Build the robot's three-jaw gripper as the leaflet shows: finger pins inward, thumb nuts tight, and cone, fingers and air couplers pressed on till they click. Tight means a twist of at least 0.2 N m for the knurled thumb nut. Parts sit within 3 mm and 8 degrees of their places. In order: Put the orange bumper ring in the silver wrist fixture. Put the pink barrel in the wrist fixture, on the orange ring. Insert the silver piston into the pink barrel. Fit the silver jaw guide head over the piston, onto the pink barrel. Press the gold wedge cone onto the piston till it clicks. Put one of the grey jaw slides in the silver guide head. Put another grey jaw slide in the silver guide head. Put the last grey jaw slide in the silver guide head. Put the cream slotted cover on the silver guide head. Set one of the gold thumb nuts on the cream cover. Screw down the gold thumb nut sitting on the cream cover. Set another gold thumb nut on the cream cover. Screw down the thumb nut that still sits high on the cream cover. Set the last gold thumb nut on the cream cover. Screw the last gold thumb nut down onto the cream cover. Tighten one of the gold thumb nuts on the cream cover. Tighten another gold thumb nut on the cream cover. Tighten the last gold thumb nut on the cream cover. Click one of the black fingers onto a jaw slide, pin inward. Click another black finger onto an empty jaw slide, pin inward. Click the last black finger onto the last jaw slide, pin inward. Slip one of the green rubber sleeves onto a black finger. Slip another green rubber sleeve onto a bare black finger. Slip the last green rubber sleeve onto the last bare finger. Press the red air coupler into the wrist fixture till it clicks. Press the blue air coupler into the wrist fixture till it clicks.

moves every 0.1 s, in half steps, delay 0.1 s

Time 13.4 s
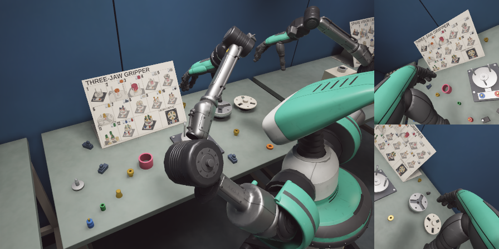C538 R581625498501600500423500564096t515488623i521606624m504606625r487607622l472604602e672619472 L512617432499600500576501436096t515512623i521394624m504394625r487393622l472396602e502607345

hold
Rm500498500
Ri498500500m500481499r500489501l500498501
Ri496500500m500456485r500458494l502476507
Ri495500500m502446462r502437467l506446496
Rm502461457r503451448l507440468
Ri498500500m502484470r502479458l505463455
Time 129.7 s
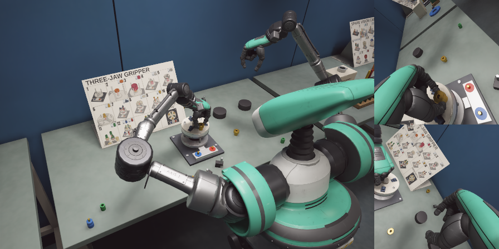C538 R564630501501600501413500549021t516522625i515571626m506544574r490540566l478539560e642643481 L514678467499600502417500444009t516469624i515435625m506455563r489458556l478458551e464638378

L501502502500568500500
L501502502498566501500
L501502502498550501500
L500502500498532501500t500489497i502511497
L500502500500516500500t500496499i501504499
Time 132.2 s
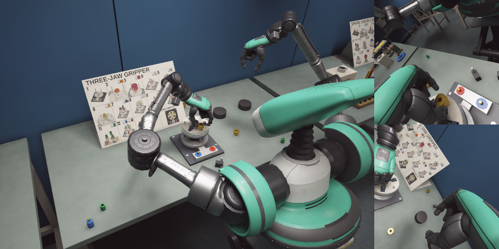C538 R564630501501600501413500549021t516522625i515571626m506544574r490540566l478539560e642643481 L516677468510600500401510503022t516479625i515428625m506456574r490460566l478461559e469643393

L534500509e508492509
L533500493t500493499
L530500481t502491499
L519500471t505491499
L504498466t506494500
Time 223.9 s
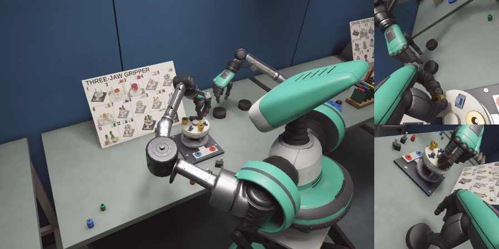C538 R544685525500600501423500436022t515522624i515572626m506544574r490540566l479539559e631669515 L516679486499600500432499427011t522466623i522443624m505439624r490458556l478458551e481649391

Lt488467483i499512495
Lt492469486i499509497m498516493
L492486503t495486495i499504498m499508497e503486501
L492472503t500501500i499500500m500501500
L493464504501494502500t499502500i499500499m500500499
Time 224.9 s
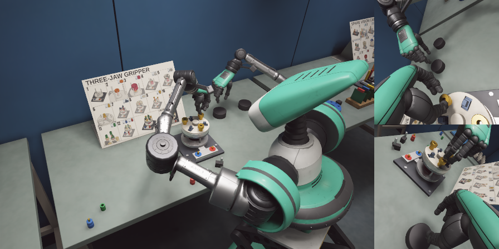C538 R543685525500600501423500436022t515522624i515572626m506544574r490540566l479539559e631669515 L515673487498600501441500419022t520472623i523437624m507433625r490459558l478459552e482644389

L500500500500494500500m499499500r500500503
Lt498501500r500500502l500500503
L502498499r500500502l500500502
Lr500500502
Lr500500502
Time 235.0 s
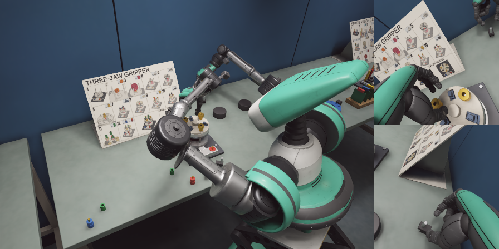C538 R524694560504598480402500482018t515524625i515569625m506544574r490540566l478539559e595662513 L505669481499600500569501427035t516479624i524428625m506428625r490460566l478461559e487623383

L488502493498432501500
L487500494500432500500
L487502494500432500500e534488542
L488502493498434501500e534492542
L490502492498434501500e533498543
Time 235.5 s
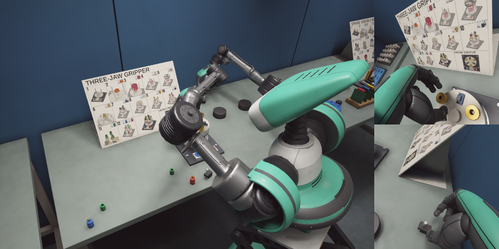C538 R524694560504598480402501482018t515524625i515569625m506544574r490540566l478539559e595661513 L501670479499600501598501480035t516479624i524428625m506428625r490460566l478461559e495619393

L488504493500434500500e530504543
L488506493500434500500e529508541
L488508493500440500500e529506538
L491508494498452501500e529498527
L493508497500468500500e523496521
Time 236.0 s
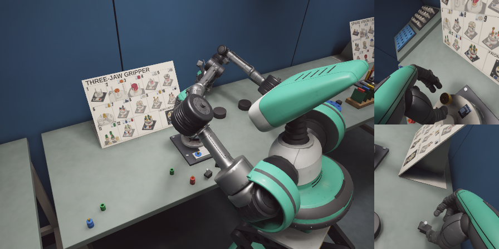C538 R524694560504598480402501482018t515524625i515569625m506544574r490540566l478539559e595662513 L498671478499600500593500537035t516479624i524428625m506428625r490460566l478461559e503620403

L499504498500484500500e509502511
L499502498
hold
hold
hold
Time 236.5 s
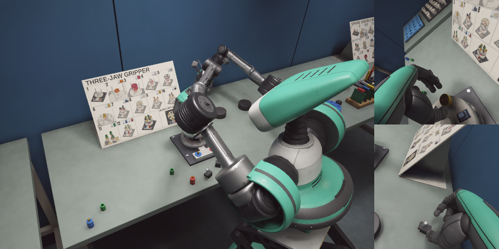C538 R524694560504598480402500482018t515524625i515569625m506544574r490540566l478539559e595661513 L498672477499600500589501546035t516479624i524428625m506428625r490460566l478461559e505620406

hold
L501500497
hold
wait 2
L500510500
L500522500
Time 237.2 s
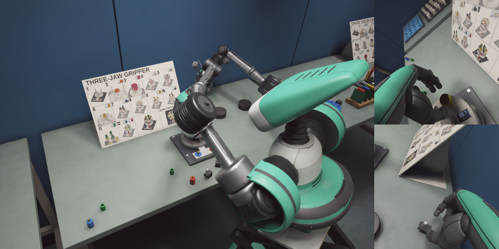C538 R524694560504598480402500482018t515524625i515569625m506544574r490540566l478539559e595661513 L498672477499600500589501546035t516479624i524428625m506428625r490460566l478461559e505620406

L498530501500498500500
L498528501
L500518500
hold
R502498499
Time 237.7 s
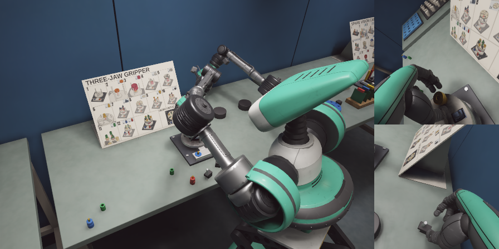C538 R524694560504598480402500482018t515524625i515569625m506544574r490540566l478539559e595661513 L498678477499600500588501547035t516479624i524428625m506428625r490460566l478461559e504622407

L500500500t499499500i500503500m500502500
L500500500t499496500i500505500m500504500
R500500500 Lm500504500
Li500505500m500504500
Lt500497500i500505500m500504500
Li500505500m500504500
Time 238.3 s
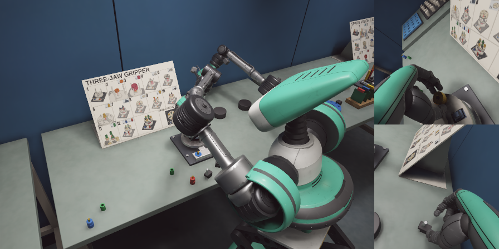C538 R524694560504598480402500482018t515524625i515569625m506544574r490540566l478539559e595661513 L498679477499600500588501547027t515475624i524434625m506432625r490460566l478461559e504622407

Lt500497500i499505500m500504500
Lt500497500i499501500m500504500
Lt500501500m500504500
Lt500499500i500503499m501500500
Lt502484496i499510497m500506497r500500499l501500499
Lt503469489i497517494m499513494r500500497l501500497
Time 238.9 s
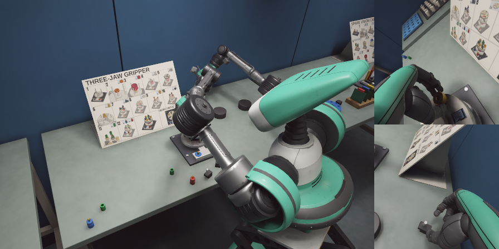C538 R524694560504598480402500482018t515524625i515569625m506544574r490540566l478539559e595661513 L497678477499600500588501547021t515474624i524437626m506438626r490460566l478461559e504622407

Lt505460481i496521491m499518490
Lt505462482m499518491r500500497l501500497
Lt505462482i497522491m499519491r500500497
Li497523491r500500497l500500498
Li496522491m501518491r500500497l500500498
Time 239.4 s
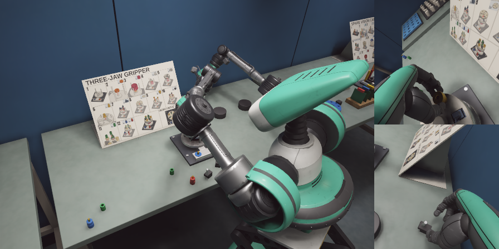C538 R524694560504598480402500482018t515524625i515569625m506544574r490540566l478539559e595661513 L498679478499600500588501547016t515470624i524439625m504439624r490460562l479460555e504622407

hold
Lr500499498l500499498
L502498499500514500500
L502498499500538500500e488482474
L502500499500556500500r499499498l500499499
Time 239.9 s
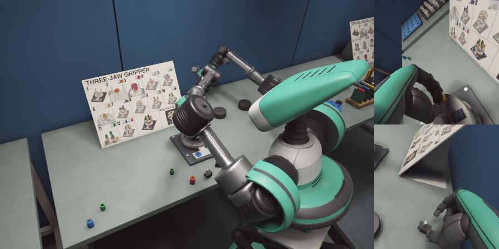C538 R524694560504598480402500482018t515524625i515569625m506544574r490540566l478539559e595661513 L497679478499600500590501544016t516471624i521439626m506440625r491460558l479460553e503622406

L502500499500562500500
L502498499500562500500
L502498499500562500500t501461481i499523490m499516491r500498499l500499499
L502500499500562500500e468498450
L500500500500562500500
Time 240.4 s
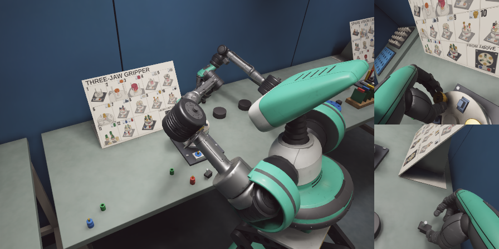C538 R524694560504598480402500482018t515524625i515569625m506544574r490540566l478539559e595661513 L498679477499600500600501492016t517470624i524439626m505440624r490458556l478458551e496619395

L499498498500562500500i492515493m502518491
L497498499500562500500e468510450
L497498499500562500500t503464482m501520490
L498498497500562500500i495517492
L495500496500562500500e471522452
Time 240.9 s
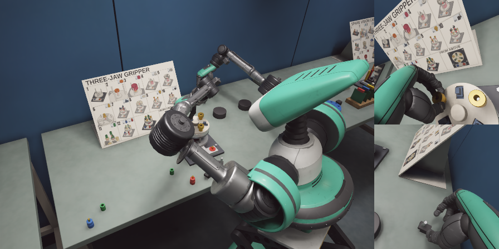C538 R524694560504598480402500482018t515524625i515569625m506544574r490540566l478539559e595661513 L498679478498600500580501440014t515469623i525442625m504437625r490457556l478458551e488621383

L493498497499562498500
L494498499499562498500
L494498499502562499500i494518492m505519489
L494498499502562499500
L497498499502562499500e484532482
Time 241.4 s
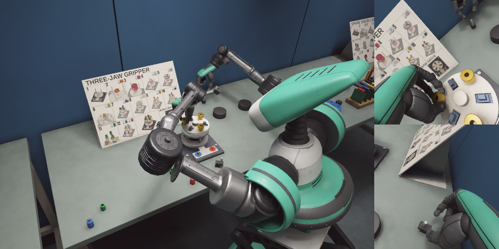C538 R524694560504598480402500482018t515524625i515569625m506544574r490540566l478539559e595661513 L498679478498600500535500406013t517469623i527443624m503439625r490457556l478458551e481628373

L500498500499562498500t503464482m495520491
L498498501499562498500
L497498502500562500500t507464482i492514493m496523488
L497498502502564499500
L497498502499564498500e497534528
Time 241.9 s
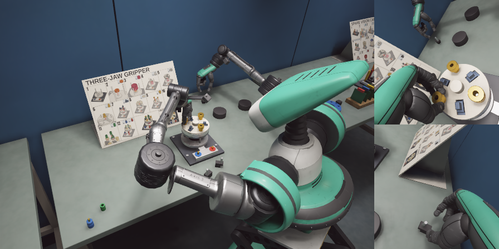C538 R524694560504598481402500482018t515524625i515569625m506544574r490540566l478539559e596662513 L498679477498600500479500402013t514469623i527444624m504437625r490457556l478458551e478638372

L497498502499562498500i495519492m502521489
L498498504500562500500
L498498501500564500500
L494498502500562500500t499463482m499519490e513516553
L494500502497562499500
